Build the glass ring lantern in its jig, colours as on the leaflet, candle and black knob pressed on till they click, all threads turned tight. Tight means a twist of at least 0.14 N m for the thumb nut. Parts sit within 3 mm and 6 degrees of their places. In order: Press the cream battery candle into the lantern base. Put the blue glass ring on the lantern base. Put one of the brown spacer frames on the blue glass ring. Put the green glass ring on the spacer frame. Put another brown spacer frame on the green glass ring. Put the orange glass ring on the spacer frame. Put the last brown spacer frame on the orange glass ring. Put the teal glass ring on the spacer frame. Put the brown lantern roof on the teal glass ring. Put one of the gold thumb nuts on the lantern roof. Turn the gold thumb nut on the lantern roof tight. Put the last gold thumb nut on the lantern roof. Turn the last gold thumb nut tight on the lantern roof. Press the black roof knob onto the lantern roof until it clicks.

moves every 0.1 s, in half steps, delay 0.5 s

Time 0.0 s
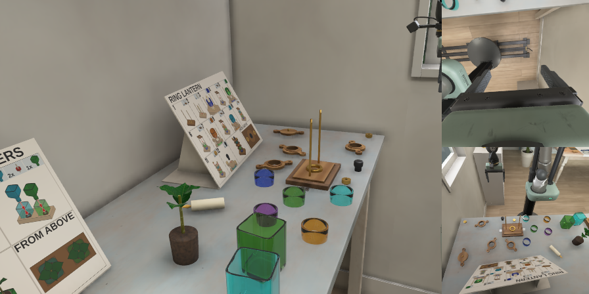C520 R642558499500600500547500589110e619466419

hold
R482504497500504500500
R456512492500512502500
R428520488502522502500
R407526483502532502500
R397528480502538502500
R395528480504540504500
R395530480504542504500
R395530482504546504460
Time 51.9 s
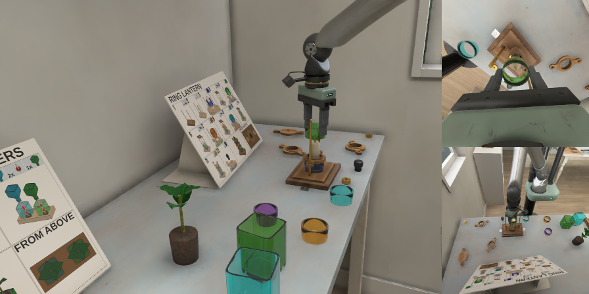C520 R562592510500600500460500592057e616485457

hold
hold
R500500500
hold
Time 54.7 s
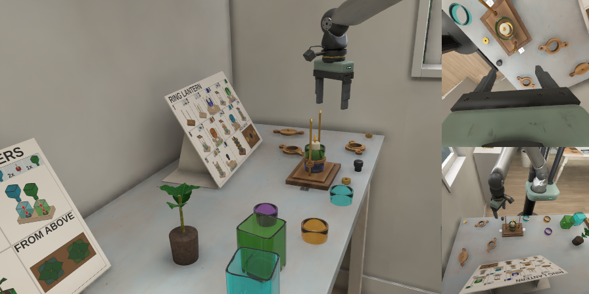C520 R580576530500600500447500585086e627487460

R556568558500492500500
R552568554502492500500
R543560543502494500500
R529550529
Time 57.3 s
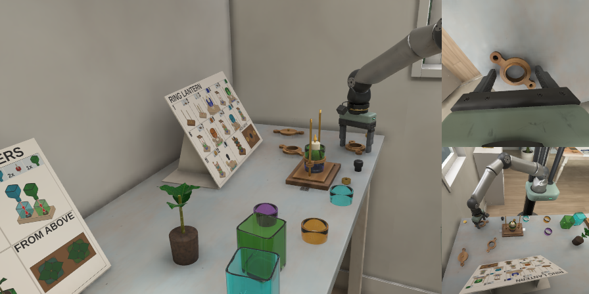C520 R608622558500600500434500576080e636522482

hold
R500480500500500500504
R498456498
R488432488500504500500
R477418477500508500500
R465414465500510500500
R457418457498512500500
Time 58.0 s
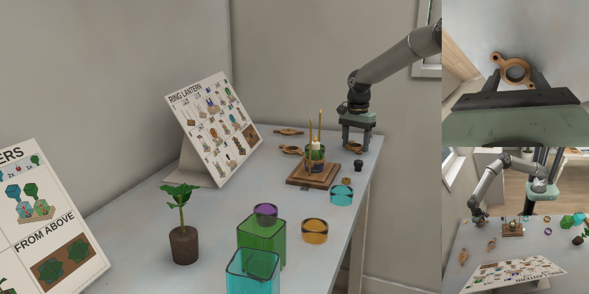C520 R608620558500600500434500576065e636521482

R450422450498514500500
R446426446500514500500e483442459
R444432444500514500500
R446434442498514500500
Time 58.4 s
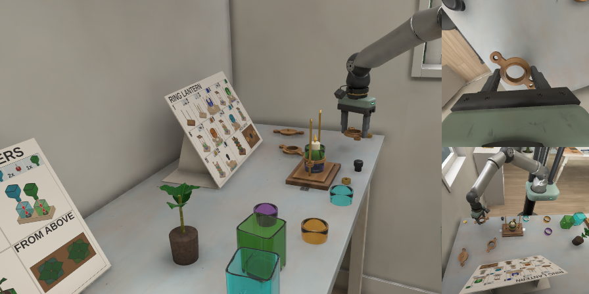C520 R603603553500600500438499579065e634509476

R442436440498514500500
R440438440498514500500
R438442440500514500500
R438446438500514500500
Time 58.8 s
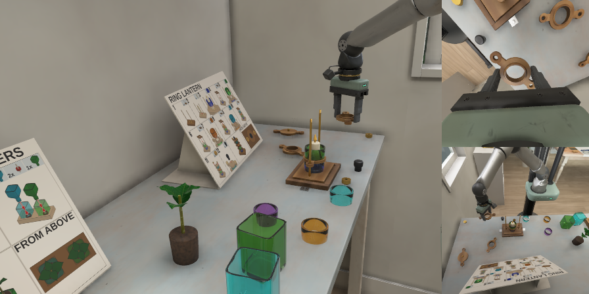C520 R592587541500600501447499585065e631495466

R436450436498514500500
R436460436498512500500
R440486440500510500500
R450514448500508500500
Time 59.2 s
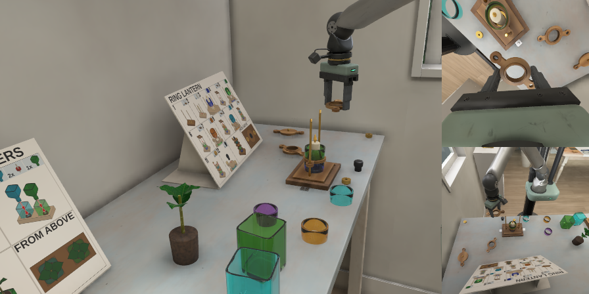C520 R579573528500600500457500590065e624484456

R469532471
R488536490498502500500e500508514
R498526498e506508514
R500512500
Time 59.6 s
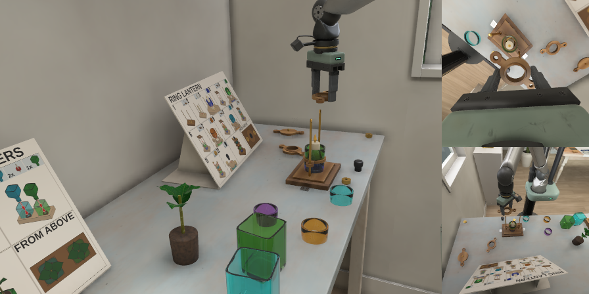C520 R565566514500600500465500594065e618478447

R500504500
hold
hold
hold
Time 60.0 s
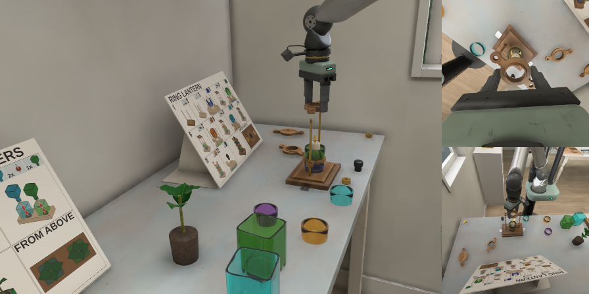C520 R561572510500600499468501595065e617478448

R502510500502502502500
R502522502
R502530502
R500536500
R500552498
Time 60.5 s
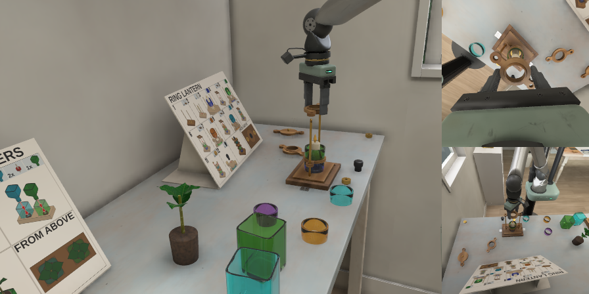C520 R561573510500600499468501595065e617479448

R500570500
R500576502
R500568500
R500548498
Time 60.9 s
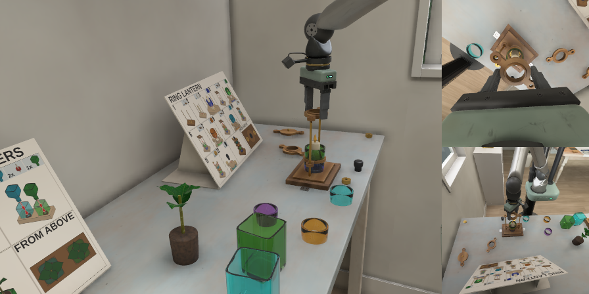C520 R562577510499600500468500595065e617479450

R500530500
R500520500
R500516500
hold
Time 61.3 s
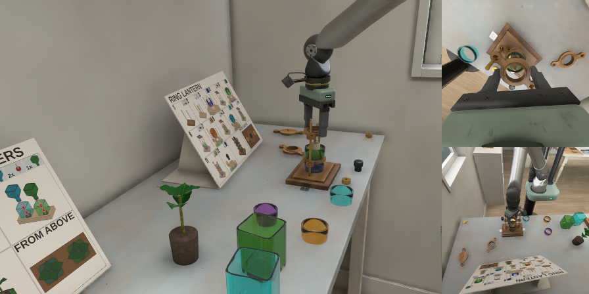C520 R561593510499600500469500595065e615485457

hold
R500502500500500498513
hold
hold
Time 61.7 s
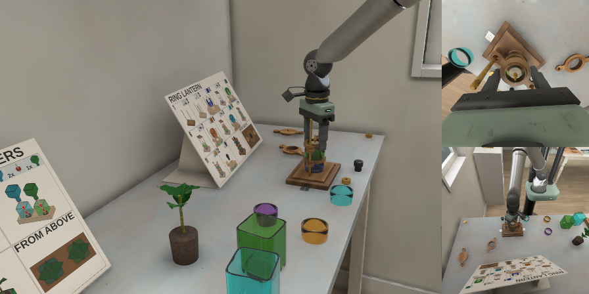C520 R561600510499600500469500595065e614487459

hold
R500498500
hold
hold
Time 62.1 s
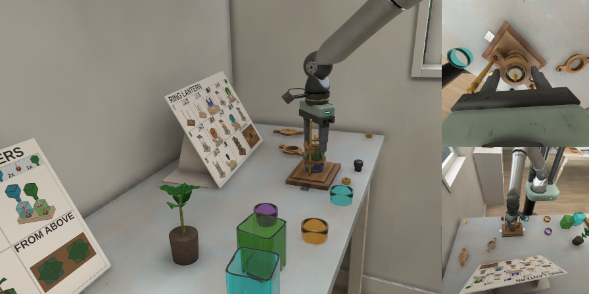C520 R561600510500600500468500595078e613487459

hold
R500474500
R500444500
R498418494
R496404488e518464455
R495398476
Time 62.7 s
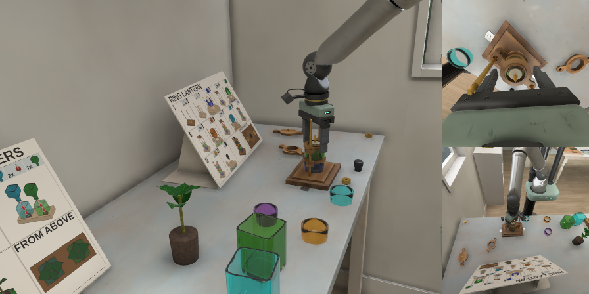C520 R561600510500600500468500595078e613487459

R491408460
R482432433
R479460415
R477490405
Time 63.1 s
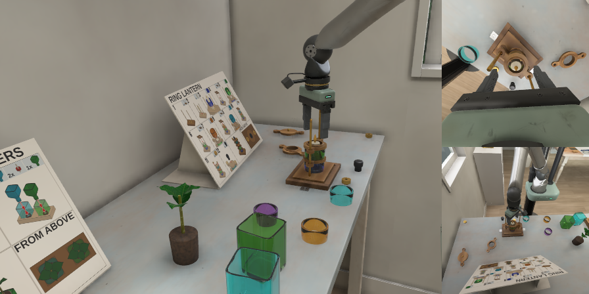C520 R561583509500600500468500595078e616481451

R477516403
R475536405
R477546409
R479552411
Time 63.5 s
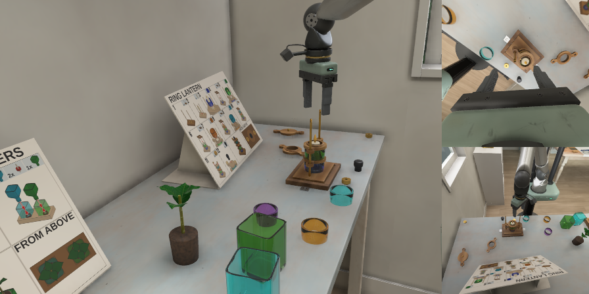C520 R558568495500600501468499595078e616472436

R479556411
R479558413e484502499
R479558415e482504507
R479558415
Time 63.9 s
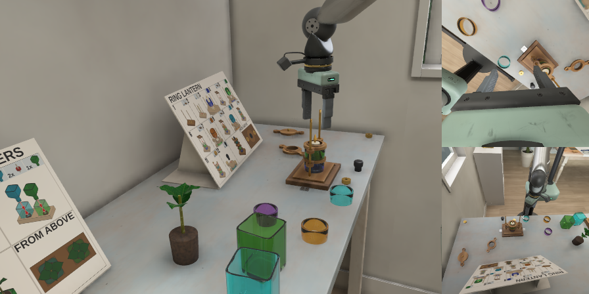C520 R553575474500600500468500595078e613468427

R479560415
R481560417
R481560421
R484554437
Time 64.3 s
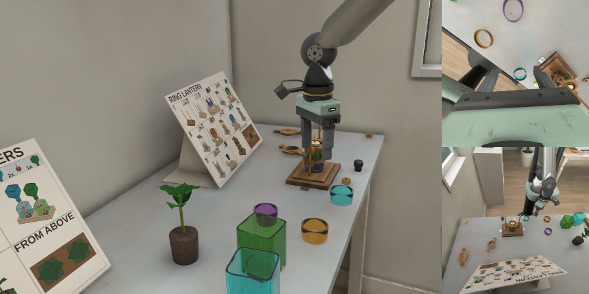C520 R549587455500600500469500595078e609468426

R490546456
R495540478
R498534494
R500522500
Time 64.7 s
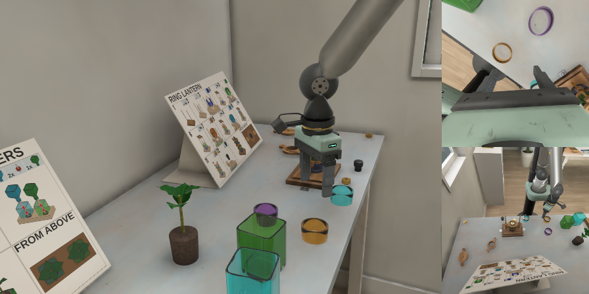C520 R544601437500600500468500595078e599471428

R500510500
hold
hold
R500500500
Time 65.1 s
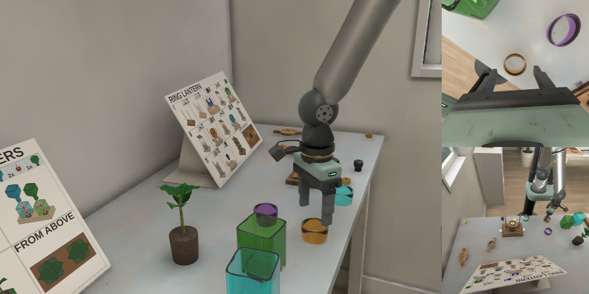C520 R543610431500600500469500595078e591474431

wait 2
R500520498
R500538498
R500536500
R502522500
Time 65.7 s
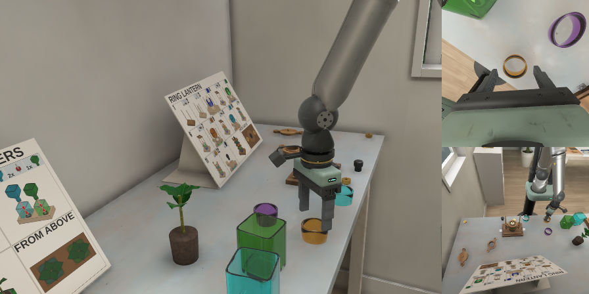C520 R543611431500600500468500595078e590475432

R500510500
R498504500
R500502500
hold
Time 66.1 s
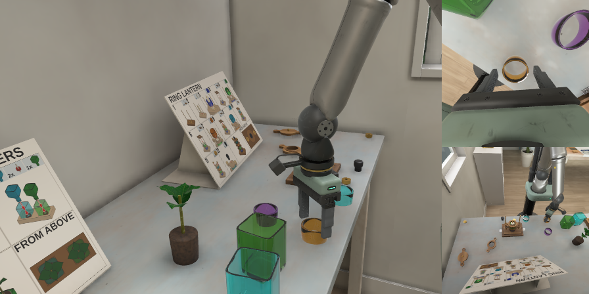C520 R543617431500600500468500595078e584478433

hold
R500500500500500500476
hold
hold
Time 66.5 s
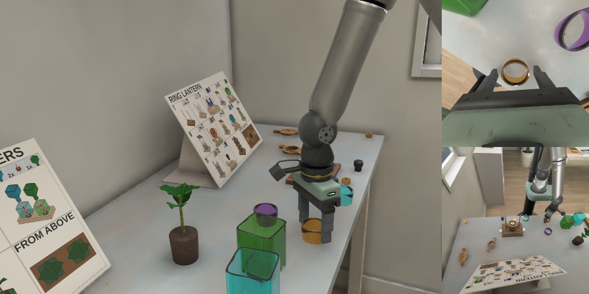C520 R543619431500600500468500595078e583479434

hold
hold
R500500500500500500496
hold
hold
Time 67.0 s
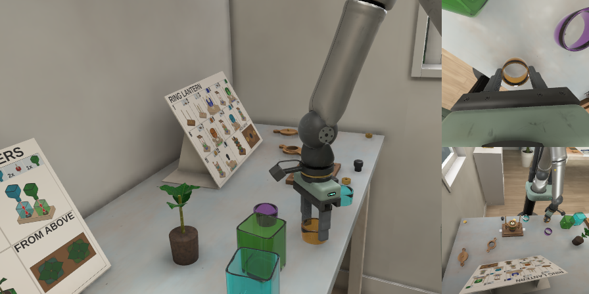C520 R543619431500600500468500595057e583479434

R500478502
R496454504
R486428512500498502500
R475412519500496500500
R471402523500494500500
R467402525500494500500e549478476
R467402527500494500500
R465400529500494500500
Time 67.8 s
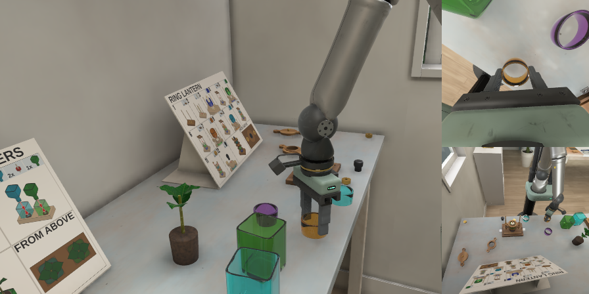C520 R542612431500600500468500595057e591475431

R465400527500494500500
R467406527
R473424521498496500500
R479446515
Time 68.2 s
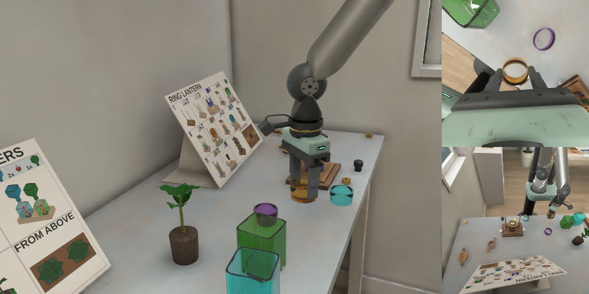C520 R536591437499600501464499593057e602469425

R490472510
hold
R500500500
hold
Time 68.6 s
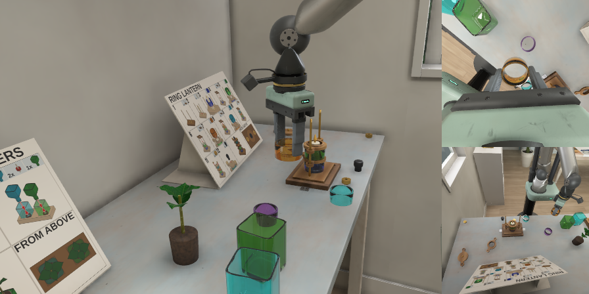C520 R528569442499600500461499592057e605467420

hold
B500494500
B500483500
B500471500
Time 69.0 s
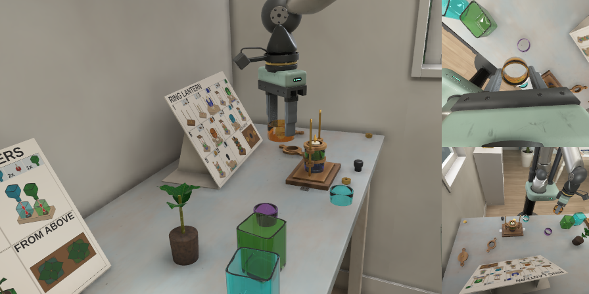C520 R527564444499600500460500592057e605467420

R502500502500500500500 B499461500
B499452500
B500444500
B500439500
B499436500
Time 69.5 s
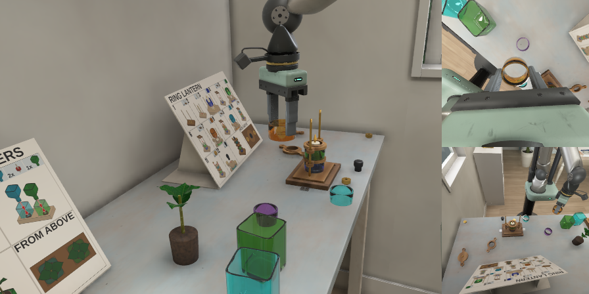C520 R529564448499600500460500592057e608467426

B499435499
B500437499
B500441500
B499447500
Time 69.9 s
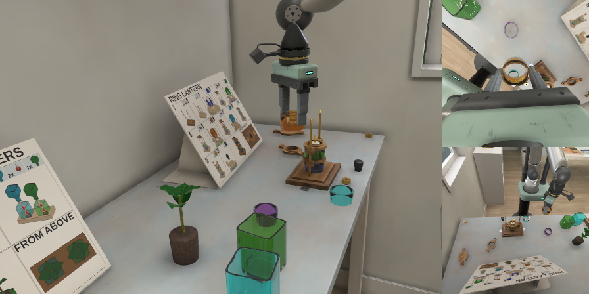C520 R539564467500600500460500592057e619467447

B499454500
B500464500
B500475500
B500486500
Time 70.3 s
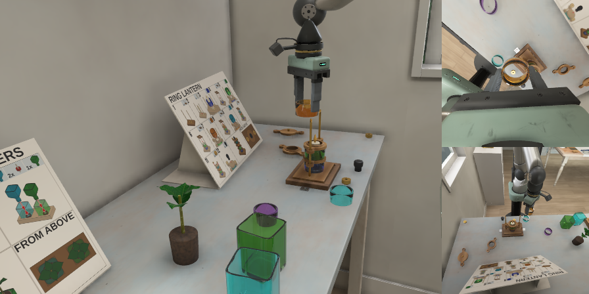C520 R553564493499600500460500592057e633467471

hold
hold
hold
hold
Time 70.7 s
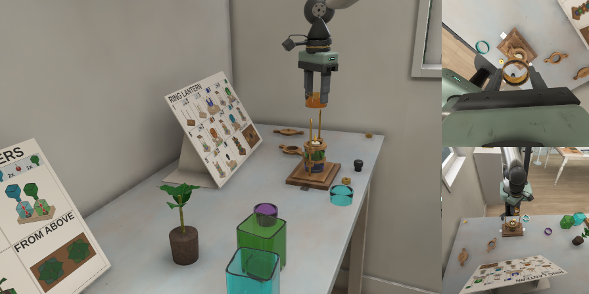C520 R562564509499600500460500592057e641467486

hold
hold
R496522498
R492546496
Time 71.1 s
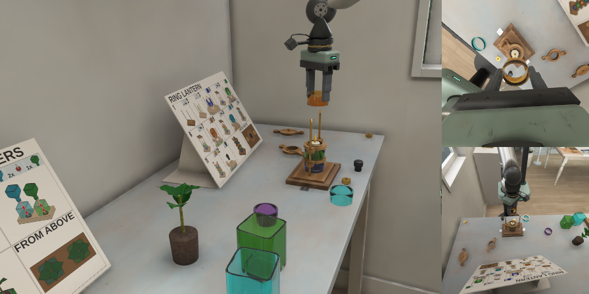C520 R563564510500600500460500592057e641467487

R494568498
R498576500
R500564500
R500542500
R502522498
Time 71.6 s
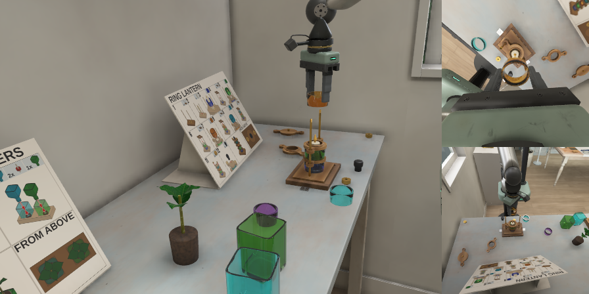C520 R562568510500600500460500592057e639468490

R500510500
hold
hold
R500500500
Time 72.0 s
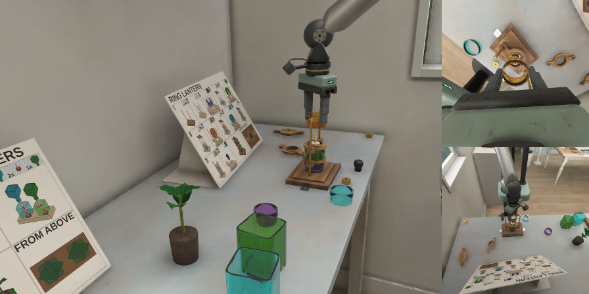C520 R562582510500600500460500592057e634472497

hold
hold
R498522498
R498542498500498500500
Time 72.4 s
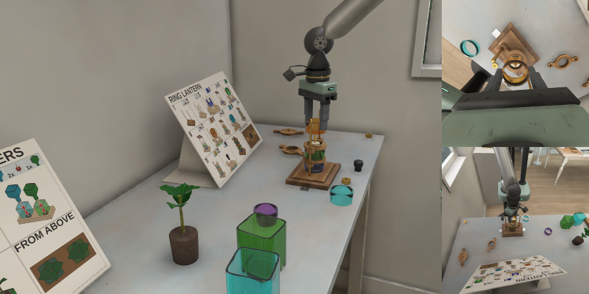C520 R562584510500600500460500592057e634472497

R498540500
R500528500
R500520500
R500516500
R500508500
hold
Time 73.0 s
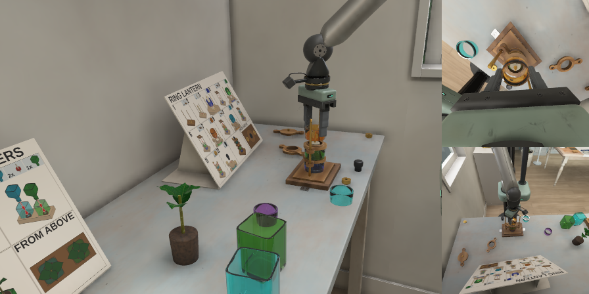C520 R561591510500600500459500591057e631474500

hold
R500504500500500500513
R500502500
hold
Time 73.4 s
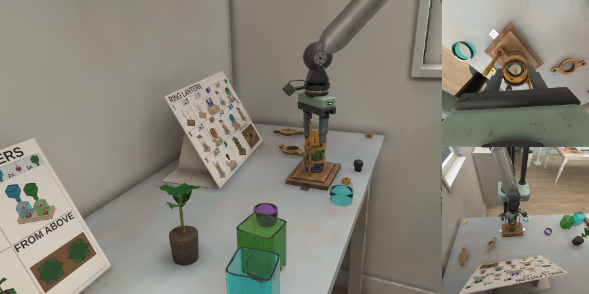C520 R561594510500600500459500591057e629475502

hold
hold
hold
R500472500500502500500
R500442502500504500500
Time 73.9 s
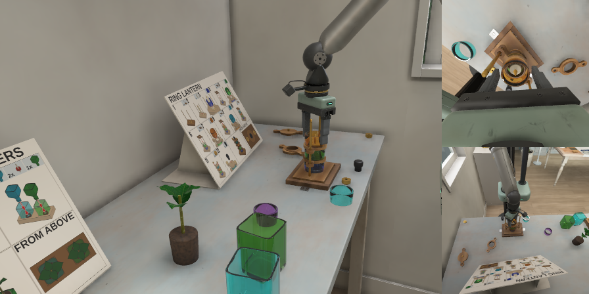C520 R561594510500600500459500591070e629476502

R500416508500510500500
R497410520500516500516e535478469
R494428546500518500500
R490460572500520500500
R487506586498524498500
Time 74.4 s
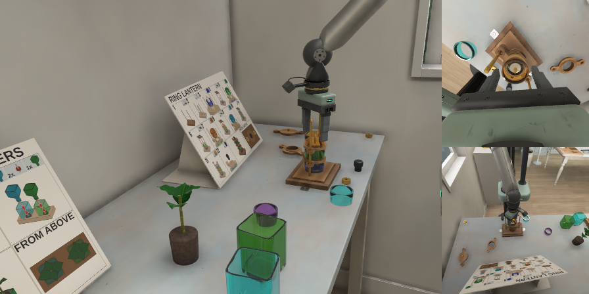C520 R561588510500600500461500592070e632473499

R489544588500526498500
R487566584500526500500
R487572578500524502500
R489576576502524500500
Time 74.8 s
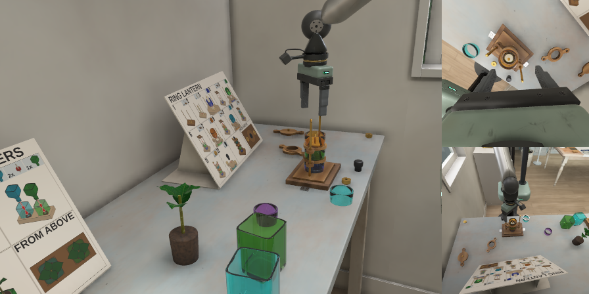C520 R560573520499600500473500596086e636471496

R489578574502524500500
R490578572502524500500
R492578570500522500500
R492570558500516502500
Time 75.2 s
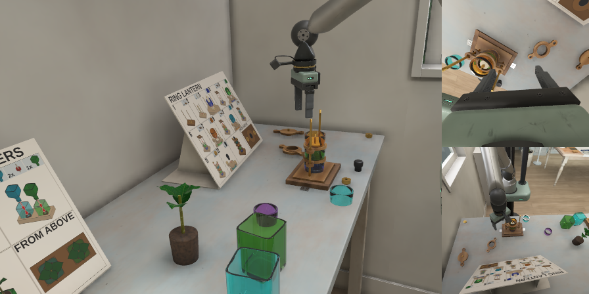C520 R557585538500600499493501600086e630480510

R494562544502510502500
R497550522502506500500e487534524
R498538506
R500522500
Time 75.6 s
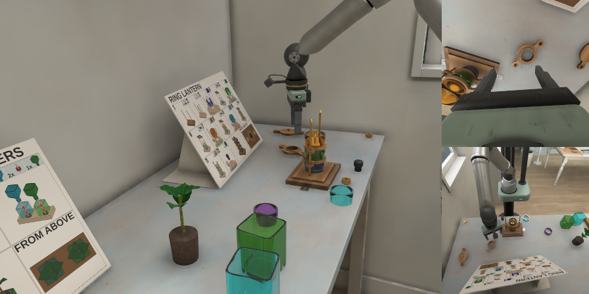C520 R555602554501600499511501599086e622492522

R498510498
R500504500
R500502502
hold
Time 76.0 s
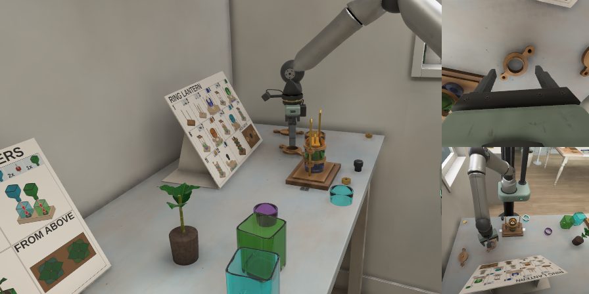C520 R554613560500600500516500599086e619500528

hold
hold
R502518500
R502534500
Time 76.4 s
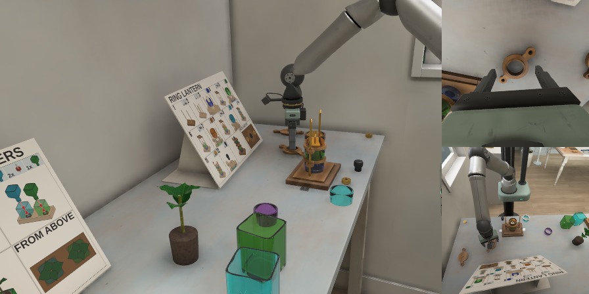C520 R554615560500600500516500599086e618501528

R500532500
R500518500
R500510500
R500506500
hold
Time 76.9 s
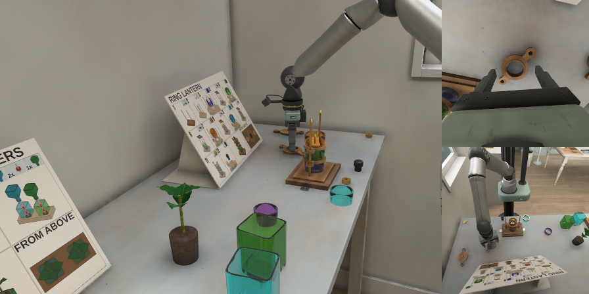C520 R554619560500600500516500599086e617502529

hold
R500500500500500500473
hold
hold
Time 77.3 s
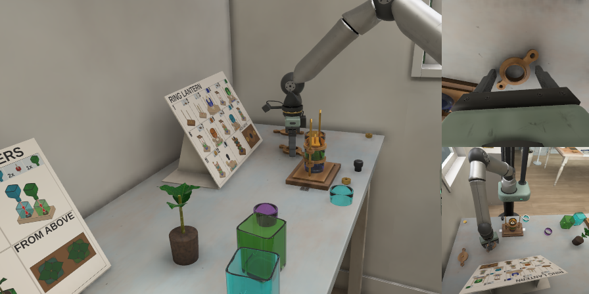C520 R554621560500600500516500599086e616504530

hold
hold
R500500500500500500493
hold
R500500500500500500504
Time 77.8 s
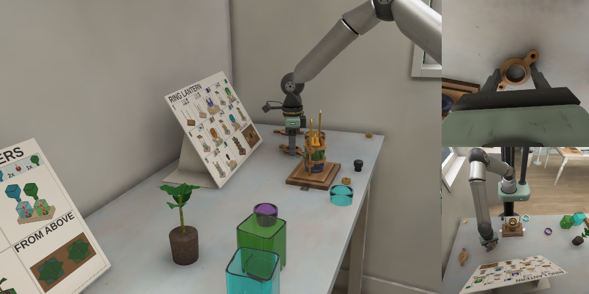C520 R554622560500600500516500599065e616504530

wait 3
R500478498500502500500
R500454498500506500500
R500428496500514500500
R500412492500524500500
R503406482500532500500
R505410474500534500500
R505416468500536500500e522452457
R505422462498536500500
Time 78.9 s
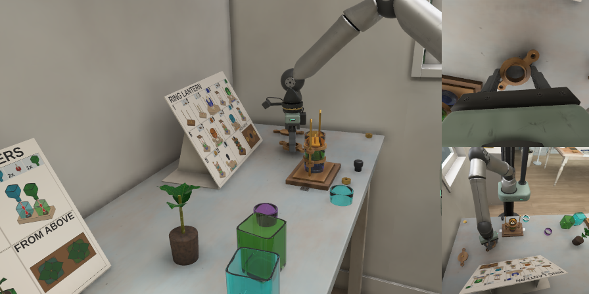C520 R554615559500600500519500598065e618499527

R506432454498536500500
R506440448500536498500
R508446442500536498500
R510452436498536500500
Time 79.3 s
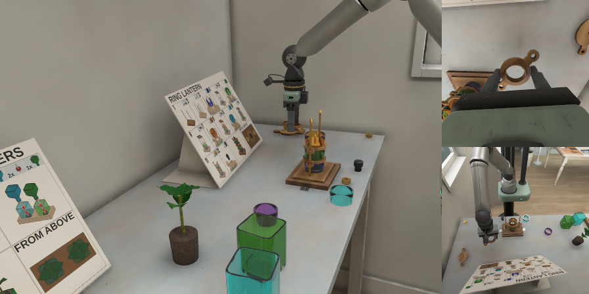C520 R555595555500600501542500591065e623487516

R510456430498536500500
R511460426500536500500
R511464418500534500500
R513468412500534500500
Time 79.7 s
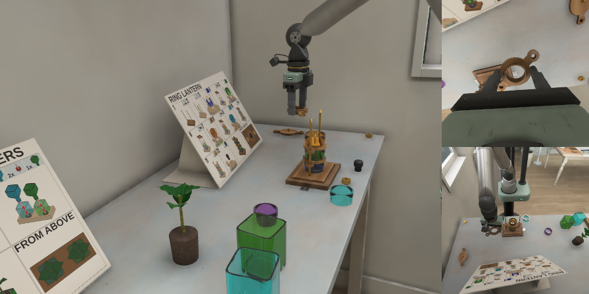C520 R556580545500600501566499575065e627477504

R513484414498532500500
R511500420498526500500
R506520450500516498500
R503532480500508500500
